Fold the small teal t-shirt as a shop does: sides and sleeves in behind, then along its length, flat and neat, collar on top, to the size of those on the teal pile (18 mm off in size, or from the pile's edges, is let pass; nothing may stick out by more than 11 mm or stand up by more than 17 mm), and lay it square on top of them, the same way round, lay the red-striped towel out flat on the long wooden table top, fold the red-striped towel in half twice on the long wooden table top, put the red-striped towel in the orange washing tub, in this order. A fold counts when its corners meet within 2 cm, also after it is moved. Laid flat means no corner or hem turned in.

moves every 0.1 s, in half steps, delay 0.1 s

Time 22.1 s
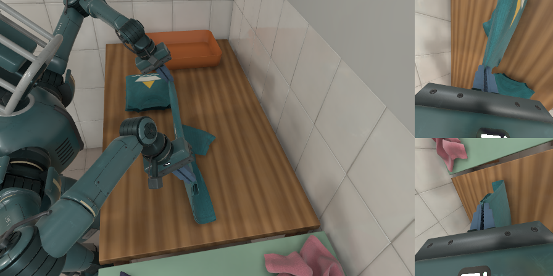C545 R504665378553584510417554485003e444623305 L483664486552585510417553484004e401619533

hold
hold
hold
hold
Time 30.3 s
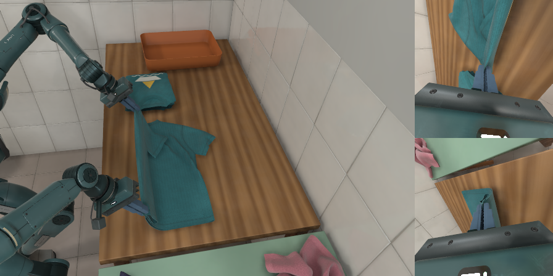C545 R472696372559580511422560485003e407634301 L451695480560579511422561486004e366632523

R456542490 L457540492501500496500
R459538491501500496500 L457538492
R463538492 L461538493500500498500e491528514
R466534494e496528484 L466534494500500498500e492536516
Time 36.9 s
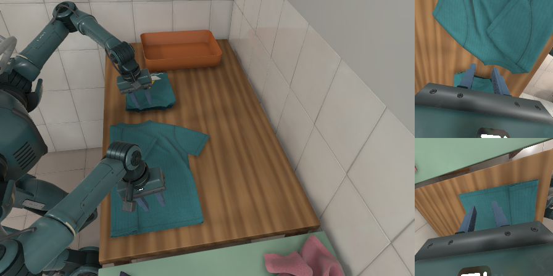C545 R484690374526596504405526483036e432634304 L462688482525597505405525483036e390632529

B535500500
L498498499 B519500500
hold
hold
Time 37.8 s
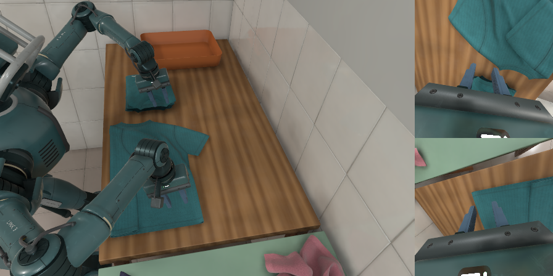C545 R496690377526596504405526483036e447634308 L475688484525597505405525482036e405632532

R518508506499500506500 L533502482499500504500
R524512507500500510500 L545506475500500508500
R526514506498500511500 L549508474500500508500
R529516510498500511500 L555512473498500509500
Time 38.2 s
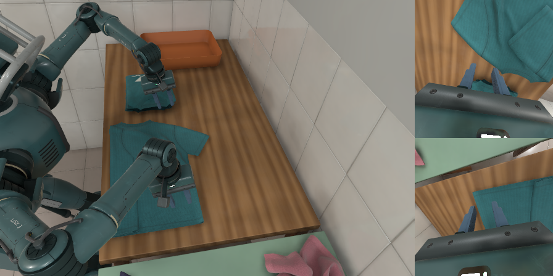C545 R499691378522597504404522483036e449634310 L480689481522598504404522482036e412631528

R529520510499500513500 L560518474498500509500
R529524510499500513500 L561522473498500511500
R527526508497498513500 L561524473498500511500
R525528509497498513500 L562528475496500511500
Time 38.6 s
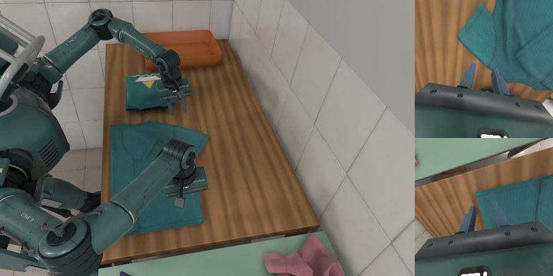C545 R505695379513599502402513482036e455636316 L493692476514599503403515482036e424633518

R522530507499500513500 L561530479496500511500
R520532506498500509500 L554530485498500511500
R515532505499500506500 L551532488500500508500
R513532503499500504500 L545536489499500506500
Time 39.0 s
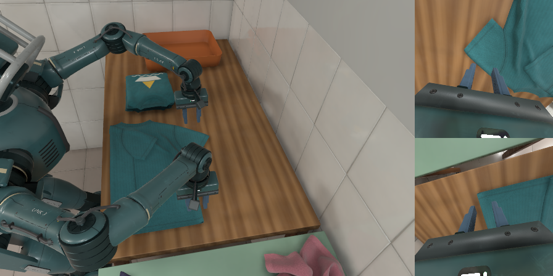C545 R510702381504600501402504482036e460639323 L505698471505600501402505482036e436639506

R511530504499500504500 L539538493499500504500
R509528502 L532536497499500504500
R505522503500500502500 L526532498
R502514501 L514518499
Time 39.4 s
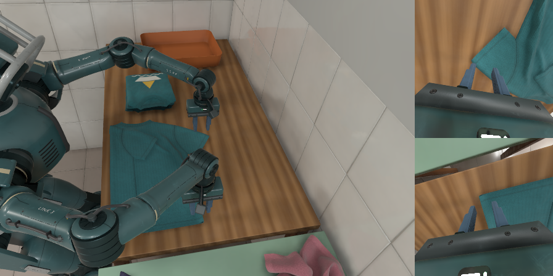C545 R512708381501600500402501481036e462642326 L513706469500600500402500482036e443646496

L506506501500500500500
hold
L500500498
hold
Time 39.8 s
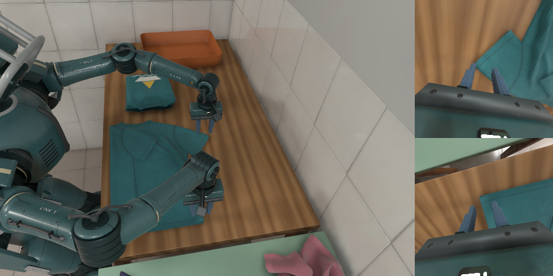C545 R512710382500600500402500481036e463643326 L515708469500600500402500482036e445649493

hold
R498508499 L498508500
R495516497498502500500 L494516501
R493522497e500500502 L490524502
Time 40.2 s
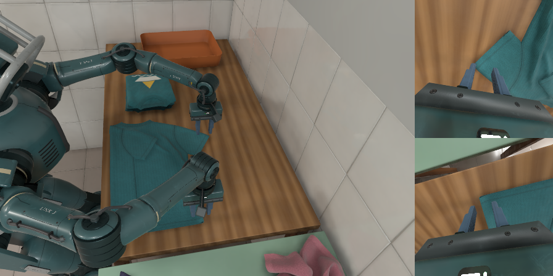C545 R512711381501600500402501482036e463643326 L515709469500600500402500482036e444649494

R493524497 L490526500
R495522497500500502500 L492524500e496502509
R495518497 L492518500e496500509
R498510499 L496510499e497498505
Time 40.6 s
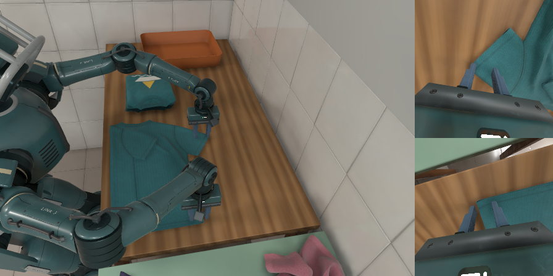C545 R511715381500600500402499482036e463644326 L513714469500600500402500482036e444650496

hold
L500500500
R500500500
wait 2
R500502500
R500504500 L500504500
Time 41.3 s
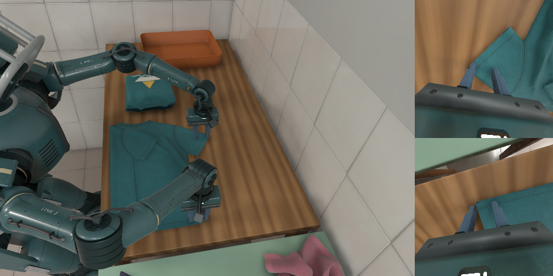C545 R511716381499600500402499482036e463644325 L513715469500600500402500482036e444650497

R500506500 L500506500
R500508500 L500508500
R500508500 L500508500
R500508500 L500508500
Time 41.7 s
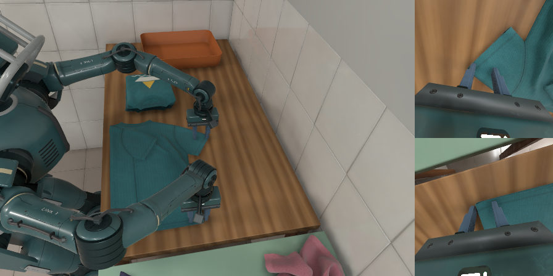C545 R511717381499600500402499482036e463645325 L513716469500600500402500482036e444650497

R500506500 L500508500
R500506500 L500508500
R500508500 L500508500
R500510500 L500508500500500500500
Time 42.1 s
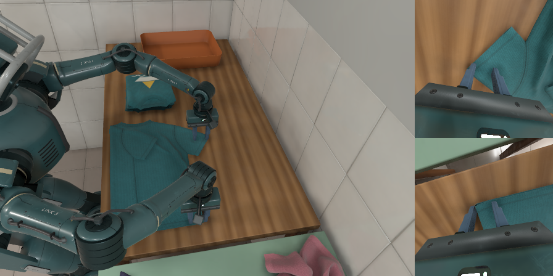C545 R511719381500600500402500482036e463646326 L513717469500600500402500482036e444651497

hold
L500510500
R500508500500500500494 L500510500500500500493
L500508500
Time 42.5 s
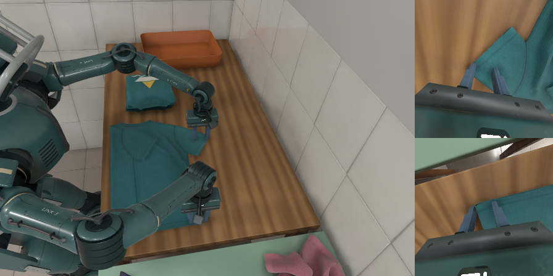C545 R511719381500600500402500482036e463646326 L513717469501600500402501482036e444651497

hold
L500508500499500502500
R502508500500500500493 L500508500499500502494
hold
